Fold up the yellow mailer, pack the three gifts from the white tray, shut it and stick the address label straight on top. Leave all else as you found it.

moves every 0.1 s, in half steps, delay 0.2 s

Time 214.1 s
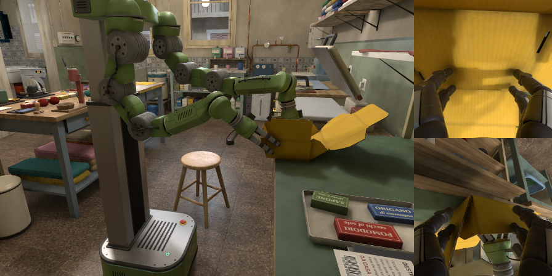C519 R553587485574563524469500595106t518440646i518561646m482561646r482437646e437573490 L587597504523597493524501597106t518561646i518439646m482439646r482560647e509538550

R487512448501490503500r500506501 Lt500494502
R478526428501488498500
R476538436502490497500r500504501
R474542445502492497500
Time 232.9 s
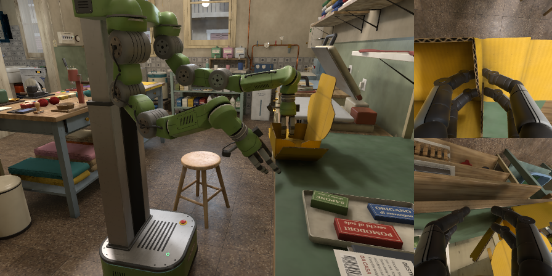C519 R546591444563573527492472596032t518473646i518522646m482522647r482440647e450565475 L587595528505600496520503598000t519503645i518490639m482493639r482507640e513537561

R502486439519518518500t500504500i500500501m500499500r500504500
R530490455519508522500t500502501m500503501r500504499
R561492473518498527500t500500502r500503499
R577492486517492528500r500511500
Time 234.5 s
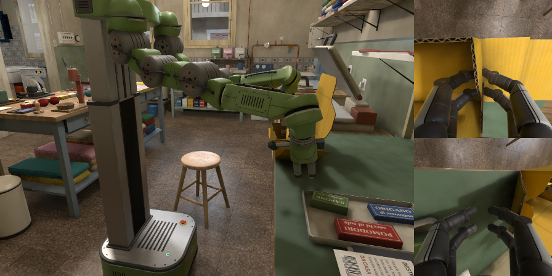C519 R570588427530581551513444582023t518480646i518519646m482519646r482480646e491523443 L587595528505600496520503598000t519503645i518490639m482493639r482507640e513537561

R493498503 L497500501 B500500501
R489498498500502500500 L496500495499502502500 B500498504
R481498492500504500500 L494500487499504502500 B501496509
R473496487500506500500 L493500481500506500500 B501495513
R467498481500506500500e474526499 L492500476500508500500 B502494517
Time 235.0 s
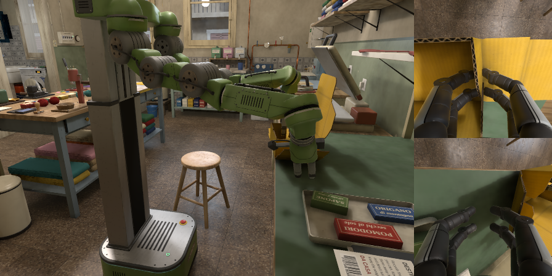C519 R570588427530581551514444582025t518480647i518520646m482520646r482479646e491525443 L587595528504600496520503598000t519503645i518490639m482493639r482507640e513537561

R464498478500508500500 L493500471498508499500 B502492519
R462498477500508500500 L491500470497508501500 B502491521
R462498477500508500500 L492500468499508502500 B502492521
R462498477502508501500 L491500470500510500500 B502492521
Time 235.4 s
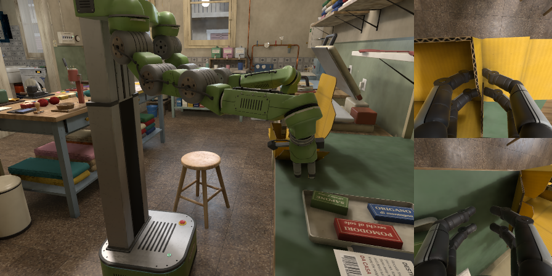C519 R570588427530581550514444582025t518480647i518520646m482521646r482479646e490530443 L587595527505600496520503598000t519503645i518490639m482493639r482507640e512536560

R466498482500506500500 L492500476500508500500 B502493519
R471498486500506500500 L494500479500506500500 B501494516
R479498488 L496500485499504502500 B501495512
R487498494 L496500492 B500497508
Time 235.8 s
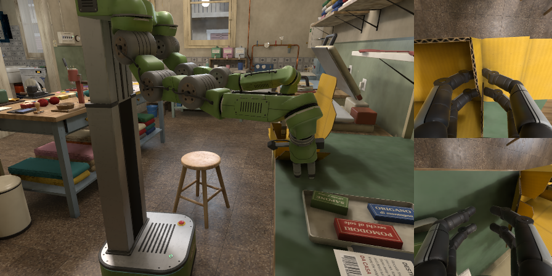C519 R570588427530581550513444582025t518480647i518520646m482521646r482479646e490534444 L587595527505600496520503598000t519503645i518490639m482493639r482507640e512534559

L496500499498502499500
R496498502 L496500502
R497496505500502500500
hold
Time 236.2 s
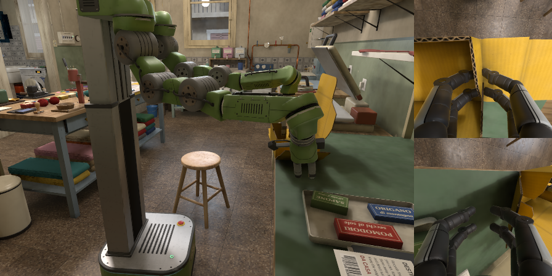C519 R570588427529581551513444582025t518480647i518520646m482521646r482479646e491534444 L587595527505600496520503598000t519503645i518490639m482493639r482507640e511535559

hold
R512486508507496500500 L497498501
R523474516513492499500
R521464523511494498500e523478494
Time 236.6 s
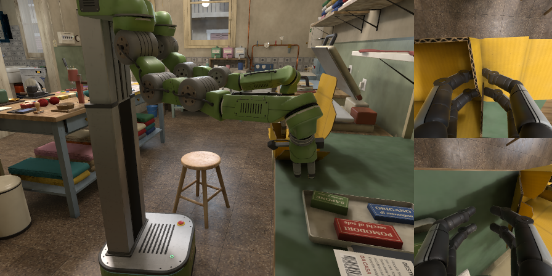C519 R570588428530581551514443581025t518480647i518520646m482521646r482479646e491533443 L587595528505600496520503598000t519503645i518489639m482493639r482507640e511534559

R507466529e505502511
R499468533e499510516
R499464533
R500470536497500501500
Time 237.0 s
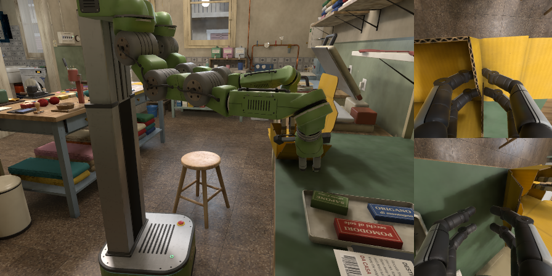C519 R574583431528577557511438578025t518480647i518520646m482521646r482479646e494530443 L587595527505600496520503598000t519503645i518489639m482493639r482507640e511535559

R502470537
R502472540496498499500
R502472540494498501500
R503472545494498501500
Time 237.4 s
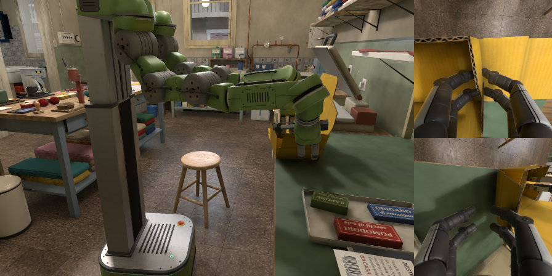C519 R575576438529578556511440579025t518480647i518520646m482521646r482479646e493531447 L587595527505600496520503598000t519503645i518489639m482493639r482507640e511534559

R504474548493500503500
R503478550493498503500
R504478548493498503500
R504480548493498503500
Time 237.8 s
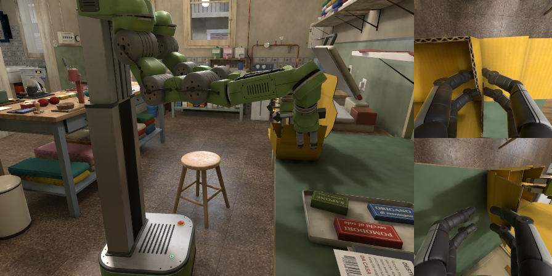C519 R576571447528581553511443582025t518480647i518520646m482521646r482479646e492531453 L587595527505600496520503598000t519503645i518490639m482493639r482507640e511534559

R503486550493498503500i500501501
R504488551493498503500
R504490548495498504500 L496500502
R502490533496500502500 L494506501499494497500
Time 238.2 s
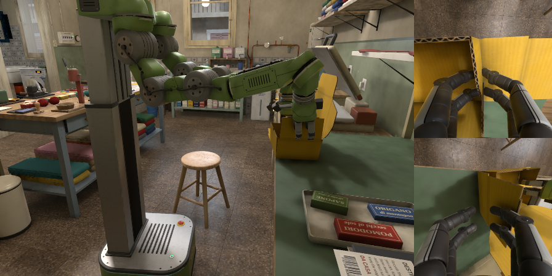C519 R577568457525584548511448585025t518480647i518520647m482521646r482479646e493530461 L587595527505600496520503598000t519503645i518490639m482493639r482507640e511534559

R498496513 L492512502499488494500
L492512502499490494500
hold
hold
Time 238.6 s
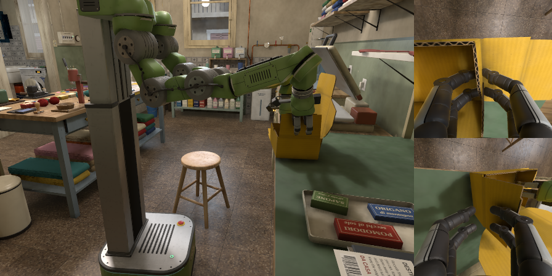C519 R578566462524585546511450586025t518480647i518521647m482521646r482479646e493530463 L587595527508600495516503599000t519503645i518490639m482493639r482507640e510536559

Ri500500499
hold
hold
Ri500501500 L497508501504500515500
R499500504 L499506502507500526500
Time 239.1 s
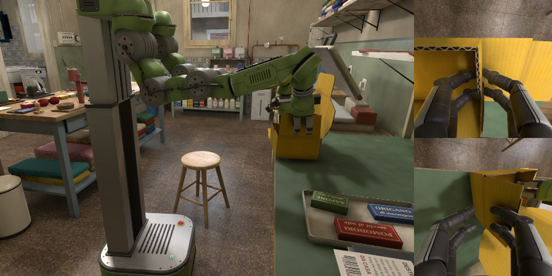C519 R578567462524585547511450586024t518480647i518520646m482521646r482479646e493530463 L586595527509599495515503599000t519503645i518490639m482493639r482507639e509537559

R504506515493498503500 L496504502504500522500
R510512528484498506500 L496504502
R511514538481496507500i500502501
R508514539481496507500
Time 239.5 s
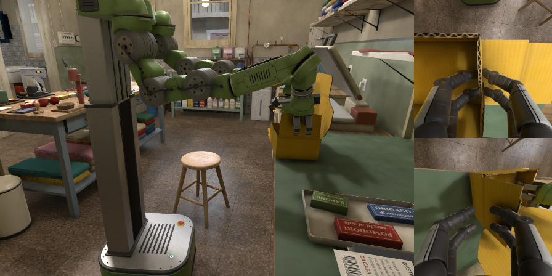C519 R578567463523586546511451587024t518480647i518520646m482521646r482479646e494530463 L586595527498600499514502599000t519503645i518490639m482494639r482507639e516527557

R504516529481498507500
R503518521484500506500
R501522517485500504500
R501522517487498506500i500503501
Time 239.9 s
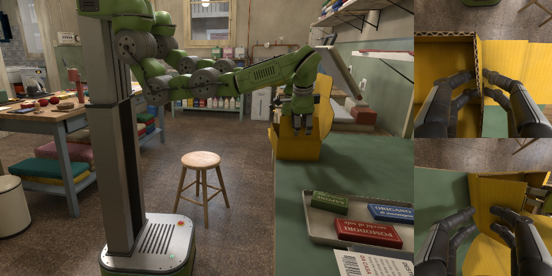C519 R580571470517593533511465593024t518480647i518520646m482521646r482479646e497530470 L586595527497600499514502599000t519503645i518490639m482493639r482507639e516526557

R498518513
R497510508496500502500
Ri500504501
R497502501
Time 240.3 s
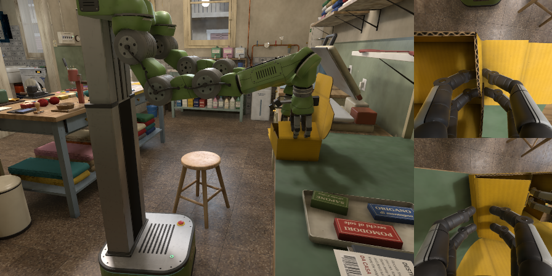C519 R580574472514595527511472595024t518480647i518519646m482521646r482479646e498531473 L586595527497600499514502599000t519503645i518490639m482493639r482507639e516526557

Ri500504502
R499504502i500504502
R499510504497500501500i500504502
R501516506493500503500
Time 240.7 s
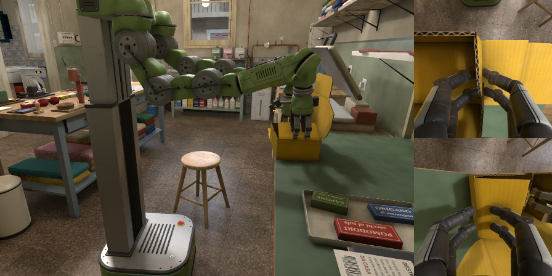C519 R580574472514596526512472595025t518480647i518520646m482521646r482479646e498531473 L586595527497600499514502599000t519503645i518490639m482493639r482507639e516526557

R501522506492500504500
R501522506493498503500
R499522504494498501500
R499520502496500499500
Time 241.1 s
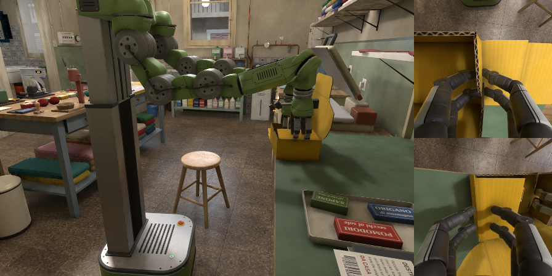C519 R581577473511597522511476596026t518480647i518522647m482521646r482479646e499531474 L586595527497600499514502599000t519503645i518490639m482493639r482507639e516526557

R499520502496502499500
R497522501496502499500i500501500
R498530503490500501500
R498538503484500502500i500499500
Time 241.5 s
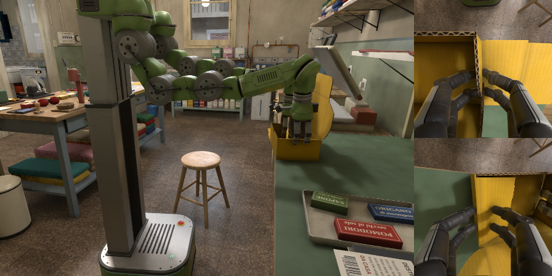C519 R581581473511597520512479597028t518480647i518523647m482521646r482479646e499533475 L586595527497600499514502599000t519503645i518490639m482493639r482507639e516526557

R498540503484500502500i500497500
R496536502487500501500
R496534502489500502500i500496500m500499500
R496534502489500502500
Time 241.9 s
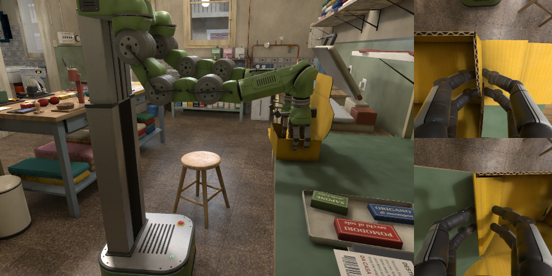C519 R581588473510599511512488599028t518479647i518523647m482521646r482479646e499537478 L586595527497600499514502599000t519503645i518490639m482493639r482507639e516526557

R498538503486500503500i500496499
R498542503483500503500
R499530502488500504500m500499500
Rr500501500
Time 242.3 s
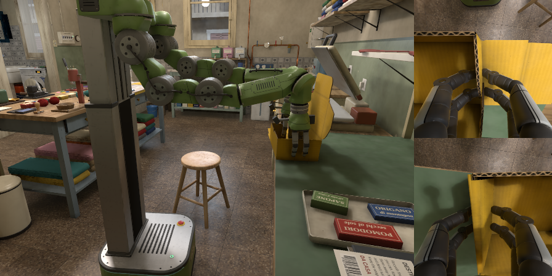C519 R581595474508600502512497599027t518479647i518522647m482521646r482479647e499540481 L586595527497600499514502599000t519503645i518490639m482493639r482507639e516526557

Rt500501499i500496499m500498500r500502500
hold
Rt500506498i500492498m500493498r500508498
Rt500517494i500478492m500478492r500523491
R495508497t500526489i500465483m500465483r500535482
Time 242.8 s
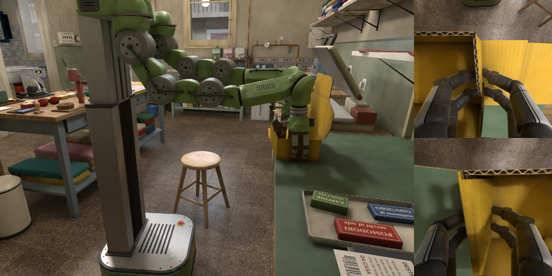C519 R581596474507600500512500599028t518478646i518522646m482522647r482478647e500540481 L586595527497600499514502599000t519503645i518490639m482493639r482507639e516526557

R495508497t500528486i500462479m500463479r500538478
R497506498i500467482m500468482r500536480
R499498497t500520490i500475487m500475486r500530483
R498498496
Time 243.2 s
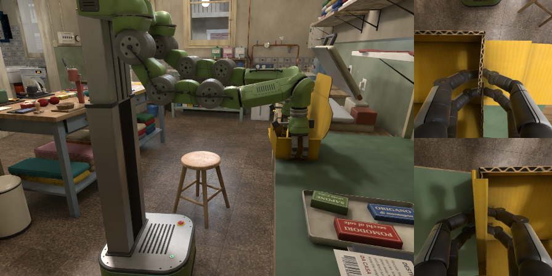C519 R581597473507600499512500599003t518490643i518509642m482508642r482489643e500540481 L586595527497600499514502599000t519503645i518490639m482493639r482507639e516526557

R497498493
R497498493t500519490i500473485r500529483
hold
Rm500473484
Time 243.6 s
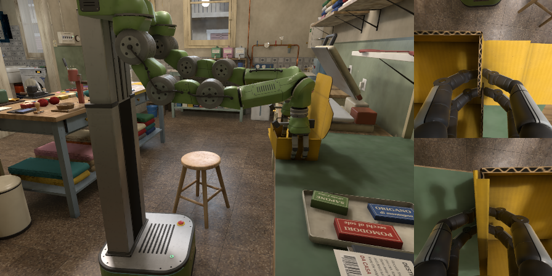C519 R581597472507600499512500599003t518491643i518510643m482509643r482490643e500540481 L587595527497600499514502599000t519503645i518490639m482493639r482507639e516526557

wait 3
R497504501
R497510501
R497514501
R497518501
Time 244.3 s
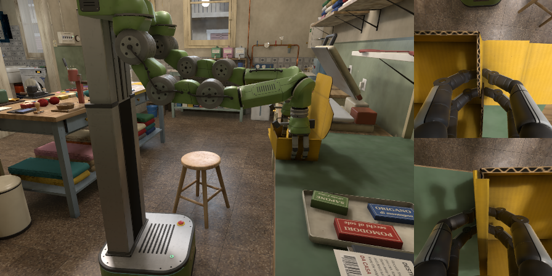C519 R581597472507600499512500599003t518491643i518510643m482509643r482490643e500540480 L586595527497600499514502599000t519503645i518490639m482493639r482507639e516526557

R497520501
hold
hold
R497516501t500510495i500486494m500485493r500515493
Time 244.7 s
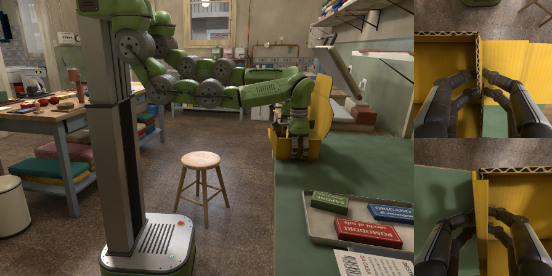C519 R581597472508600499512500599003t518491643i518509642m482509643r482490643e500541480 L586595527497600499514502599000t519503645i518490639m482493639r482507639e517526557

R496514502t499500500i500499500m500499500r500501500
R497512501t500499500i500501500m500501500r500499500
R497510501t500499500i500501500m500501500r500499500
R497506501t500498500i500501500m500501500r500499500
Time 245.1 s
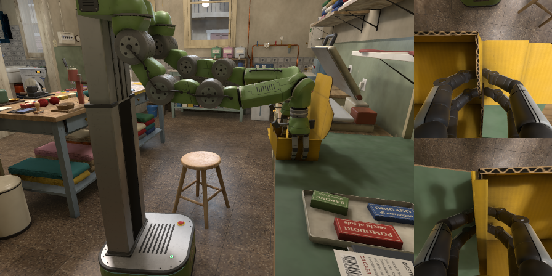C519 R581597472507600499512500599006t518489644i518511643m482511643r482489644e500541480 L586595527497600499514502599000t519503645i518490639m482493639r482507639e517526557

R499498502t500498500i500502500m500502500r500498500
R498496503t500489502i500512502m500512502r500489502
R498490503t500487502i500516503m500515502r500486502
R497472501498500496500t500489502i500513503m500513502r500488502
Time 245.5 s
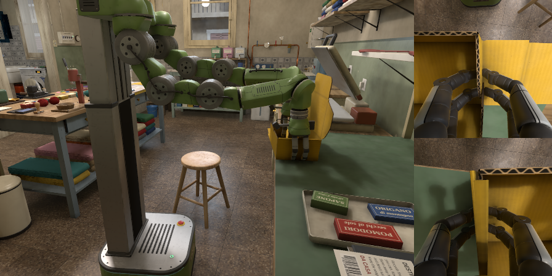C519 R581598472507600499512500599014t518485644i518514643m482514644r482485644e500541480 L586595527497600499514502599000t519503645i518490639m482493639r482507639e516526557

R497454501498500492500t500494501
R496446502499500490500m500503501r500497501
R497444501499500490500r500498501
R497444501498500492500t500499500
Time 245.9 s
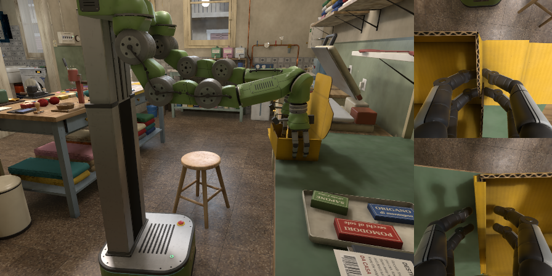C519 R581590472512599499512500599038t518474646i518527646m482527646r482474646e497540481 L586595527497600499514502599000t519503645i518490639m482493639r482507639e516526557

R497444501498500492500
R497444501498500492500e496492499
R497448501503500492500e499492497
R498470492513500499500
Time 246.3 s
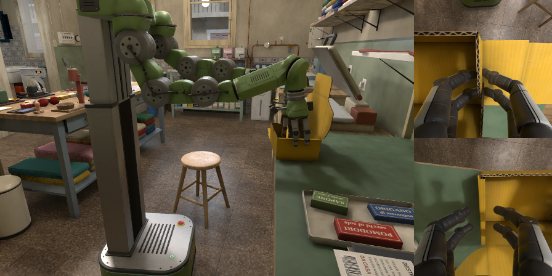C519 R581579472518598497512500599039t518473646i518527646m482527646r482472647e495538481 L586595527497600499514502599000t519503645i518490639m482493639r482507639e516526557

R499494483523498508500
R499506476530498513500
R498506474532498514500
R497506476532496514500
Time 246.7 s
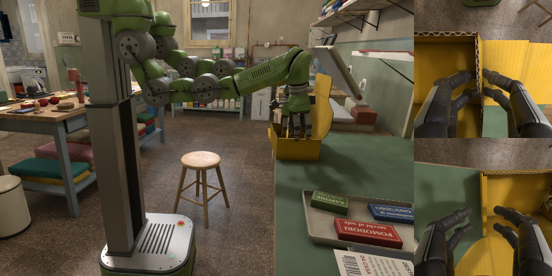C519 R581575469515598511511487599039t518473646i518527646m482527646r482472647e497534476 L586595527497600499514502599000t519503645i518490639m482493639r482507639e516526557

R497504479528496512500
R497502486517498507500
R498500496508500503500
hold
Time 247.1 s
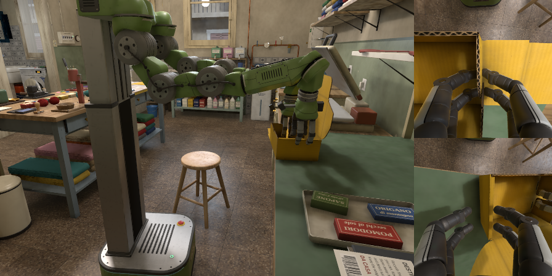C519 R580577465507595530511470595039t518473646i518527646m482527646r482472647e502527468 L586595527497600499514502599000t519503645i518490639m482493639r482507639e516526557

hold
R499506502
R497514501
R497518501
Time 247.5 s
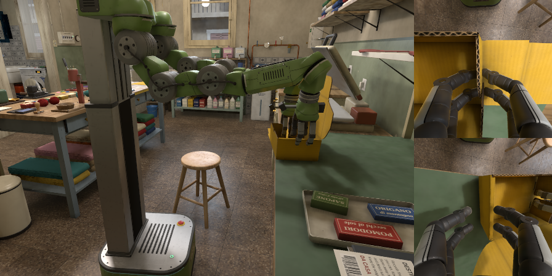C519 R580577465507595531511469594039t518473646i518527646m482527646r482472647e502527468 L586595527497600499514502599000t519503645i518490639m482493639r482507639e516526557

R498516503
R498516503
R498522503
R498528503i500500501
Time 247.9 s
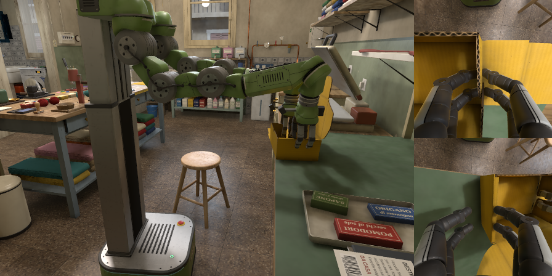C519 R580580465507595531511469594039t518473646i518528646m482527646r482472647e502529468 L586595527497600499514502599000t519503645i518490639m482493639r482507639e516526557

R498532503
R496530502i500499502m500500501
hold
Ri500498503m500499501
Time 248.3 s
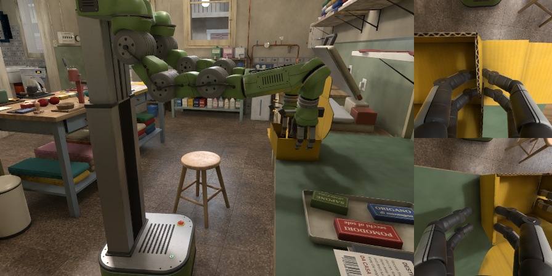C519 R580580465508594532511467594041t518473646i518529645m482529646r482472647e502529467 L586595527497600499514502599000t519503645i518490639m482493639r482507639e517526557

hold
Ri500497503m500498501
hold
R497526505t500496500i500500503m500501501r500496500 Lt500500499i500511495m500510495r500490495
R497518505t500490500i500507503m500508501r500491500 Lt500500499i500504499m500503499r500497499
R497508505t500486501i500515503m500516501r500485500 L499500502t500499500i500499500m500499500r500501500
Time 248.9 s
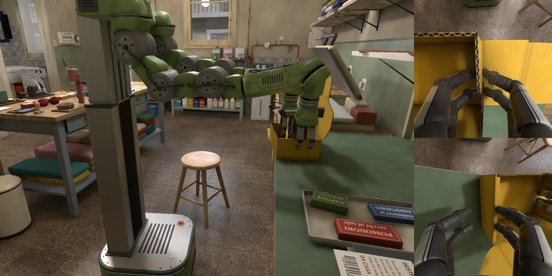C519 R580580465508594532510467594041t518473646i518530646m482529647r482472647e502529467 L586595527497600499514502599000t519503645i518490639m482493639r482507639e517526557

R497498505t500483501i500524502m500524500r500483500 L496482502499498497500t500499499m500499500r500501500
R497486508t500483500i500533500m500524499r500481500 L495458504500498493500t500500499i500497500m500498500r500501500
R497470505t500482499i500523497m500518498r500481499 L493440503501498491500t500501499i500498500m500498500r500502500
R494468506t500481499i500515497m500515499r500481499 L491434503501498491500t500507500i500493502m500493502r500507502
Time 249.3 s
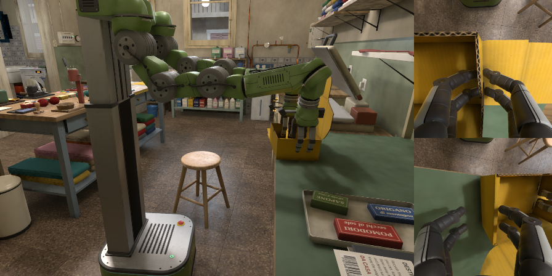C519 R580581465506595532511468594067t518458647i518541649m482543648r482459647e502529467 L586595527497600499514502599001t518505645i518489639m482492640r482509640e516527557

R495476518497500498500t500485500i500511499m500514500r500482500 L491438503500496493500t500522501i500482505m500483504r500518504
R498484535494500498500t500486500i500511500m500514500r500484500 L493442503500496493500t500525502i500476506m500476506r500524505
R502488544 L496444502500498493500t500524501i500474505m500473505r500526504
R503486545496500499500t500495500 L497446508498500492500t500519501i500476503m500475503r500524503
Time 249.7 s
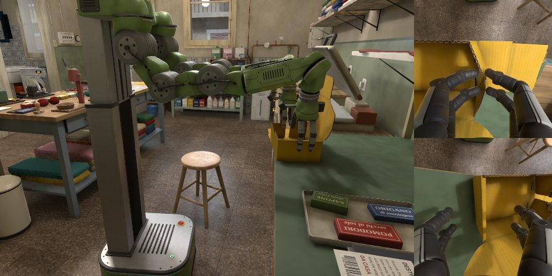C519 R580575467507595530511470595119t518433647i518569646m482568647r482432647e501527470 L585581528505600499512500599027t518520646i518477643m482481643r482520643e511526558

R501486546496500499500 L494462530492510490500t500518500i500478501m500477501r500522501
R499486545494500498500 L489480555484522487500t500518500i500479500m500479500r500521500
R499486545494500498500 L487494570480530487500t500518500i500480500m500480500r500520500
R499486548 L490496573478532486500i500488500m500488500r500512500
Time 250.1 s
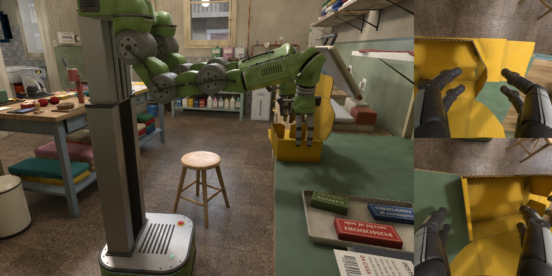C519 R581573476508596526511473596126t518426647i518574647m482574646r482426647e501526475 L585572531511599495516503599083t518546647i518447647m482450647r482549647e506529563

R501488546496500499500 L491496571478532486500i500496500m500496500r500505500
R502488544494500498500 L492496569478530486500i500502500m500502500r500499500
R501486542 L493496568480530487500i500504500m500503500r500497500
R500488543497500498500 L487500563481530485500i500504500
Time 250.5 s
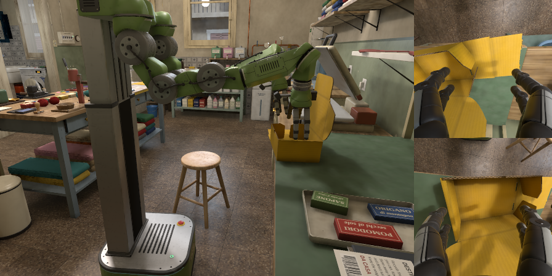C519 R582571484508597523511476596126t518426647i518574647m482574646r482426647e501526479 L584571543518596479535514593112t519560647i518432647m482436647r482564647e501536572

R500494543502500497500 L463522541484524480500i500504500
R502500544511500495500 L437546516489518476500
R500504543513500494500 L419562499491514474500
R498504542514502493500 L417562495492512473500
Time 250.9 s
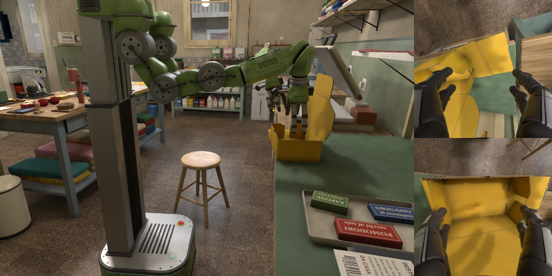C519 R583569494510597522511477597126t518426647i518574647m482574646r482426647e500526484 L579573555525589461556519580107t519561647i518438647m482439647r482561647e489549583

R500504543514502493500 L418564496492512473500
R502506544516502494500 L420564497491514474500
R503506545516502494500 L420566497491514474500
R503506545514502493500 L426564496489512473500
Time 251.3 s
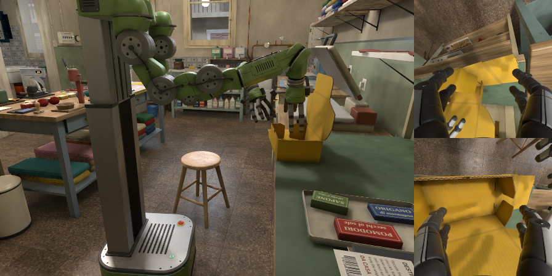C519 R583570503515594531510467594126t518426647i518574647m482574646r482426647e499529486 L563585554538580454567511574107t519561647i518439647m482439647r482561647e465565585

R501504546514502493500 L452558489487502472500
R500504543514502493500 L481550485483490472500
R502504544516502494500 L497548479479482470500
R503506543513502494500 L500548478478480468500
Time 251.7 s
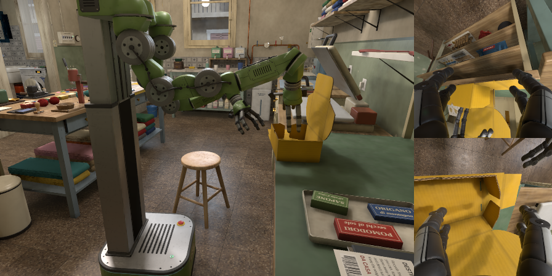C519 R584571512519590539510458590126t518426647i518574647m482574646r482426647e497532487 L552596553548570446572505569107t519561647i518439647m482439647r482561647e447572586

R500512529e499524509 L500548478479480470500e458512501
R498522513498500499500 L503544481481482471500
R498526506496500499500 L514530483487486479500
R498524506494500501500 L526512483493492488500
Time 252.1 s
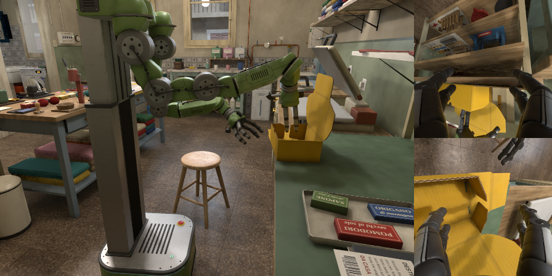C519 R585573520522586546509451587126t518426647i518574647m482574646r482426647e496537489 L553606548569548445562501578107t519561647i518439647m482439647r482561647e431577586

R498524506493500500500 L534500482496496495500
R498524506493500500500 L535500483498496496500
R498526506 L535500483498496496500
R498524506496500499500 L530500484
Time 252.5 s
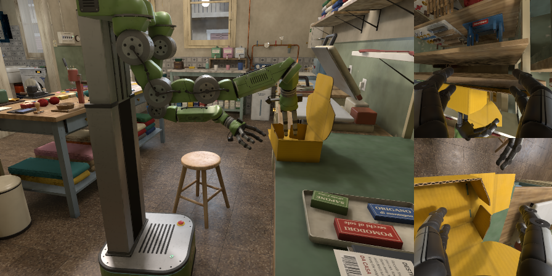C519 R585579522522588542509455589126t518426647i518574647m482574646r482426647e496539491 L558609545575539447558500582107t519561647i518439647m482439647r482561647e435578586

R498526503496500499500 L518498491498498499500
R497528501
R498530499 L498500499
R498530499
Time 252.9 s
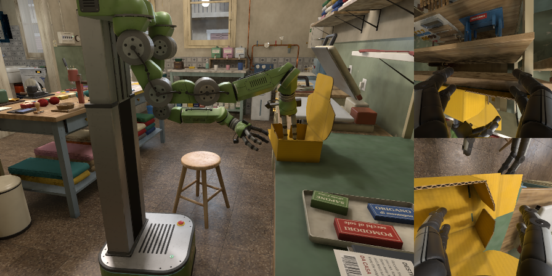C519 R585584523522589540510457590126t518426647i518574647m482574646r482426647e496541492 L564609542577537448556500583107t519561647i518439647m482439647r482561647e439579586

R497532501
R497532501
R496532499
Rt500499500
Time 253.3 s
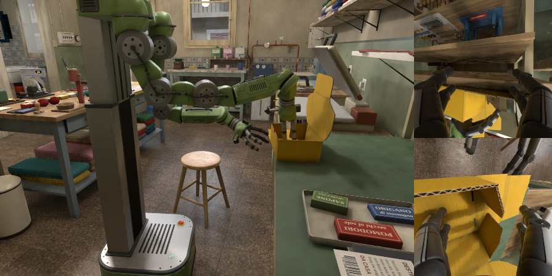C519 R586589522522589539510458590126t518426647i518574647m482574646r482426647e496543492 L564609542577537448556500583107t519561647i518439647m482439647r482561647e439579586

R498530499
hold
Rt501498499
hold
